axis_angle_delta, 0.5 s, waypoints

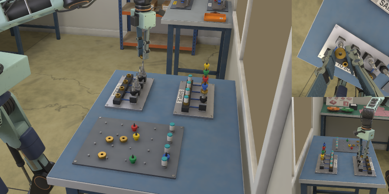R 454 453 137, 0 0 -100, 80 -59 0, 25. Base. Camera 863 -750 673, -27 82 -51, 95 31 0

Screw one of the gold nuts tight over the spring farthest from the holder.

position: 0.0 -0.1 -1.1; rotation: -0.10 0.20 -0.97 0.2; gripper: 1.6
base: 0.0 0.0 0.0
